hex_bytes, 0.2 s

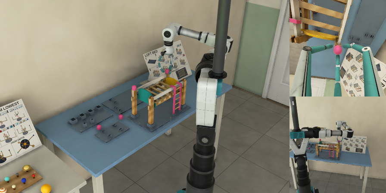R 158 1068 2094, 0 100 6, -49 -5 87, 41, tips 0 -27 200, 23 14 200, -23 14 200. Base. Camera 1296, 0 52 85, 100 0 0

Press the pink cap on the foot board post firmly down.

7FF8087DB808813801C3C800800800800800800800800800800800800
